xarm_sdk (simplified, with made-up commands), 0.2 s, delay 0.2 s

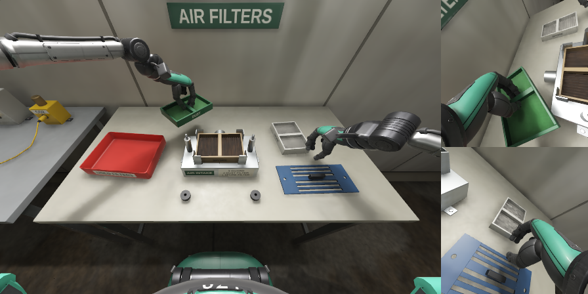R 459 -325 875, 0 0 -100, 100 3 0, 27, tips 15 26 124, 24 68 126, 7 68 125, -10 41 63, -22 40 56. L 614 124 957, -1 -1 -100, -69 73 1, 8, tips 15 -36 124, 24 -59 125, 6 -58 125, -10 -42 56, -22 -41 51. Base. Head 0 41. Camera 145 -1 1273, 65 0 -76, 0 -100 0
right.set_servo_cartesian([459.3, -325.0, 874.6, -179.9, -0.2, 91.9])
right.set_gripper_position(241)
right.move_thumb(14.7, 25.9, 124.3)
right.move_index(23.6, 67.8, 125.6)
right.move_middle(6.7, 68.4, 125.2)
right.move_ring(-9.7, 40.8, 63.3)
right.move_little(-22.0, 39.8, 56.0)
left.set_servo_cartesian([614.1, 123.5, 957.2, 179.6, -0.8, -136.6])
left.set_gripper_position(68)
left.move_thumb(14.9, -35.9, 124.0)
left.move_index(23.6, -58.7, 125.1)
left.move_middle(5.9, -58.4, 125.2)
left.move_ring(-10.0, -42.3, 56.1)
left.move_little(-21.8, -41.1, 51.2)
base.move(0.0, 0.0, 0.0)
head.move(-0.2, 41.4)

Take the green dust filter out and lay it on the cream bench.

right.set_servo_cartesian([573.1, -303.2, 867.5, -180.2, 0.2, 94.6])
right.set_gripper_position(246)
right.move_thumb(14.8, 25.3, 124.3)
right.move_index(23.6, 68.1, 125.6)
right.move_middle(6.7, 68.7, 125.1)
right.move_ring(-9.7, 40.6, 65.9)
right.move_little(-21.7, 39.6, 59.5)
left.set_servo_cartesian([683.8, 184.3, 886.4, 179.8, -0.3, -114.8])
left.set_gripper_position(0)
left.move_thumb(15.1, -46.8, 120.6)
left.move_index(22.3, -54.0, 123.0)
left.move_middle(5.4, -52.7, 122.2)
left.move_ring(-10.1, -42.6, 55.9)
left.move_little(-21.1, -40.4, 51.8)
base.move(0.1, -0.1, 0.0)
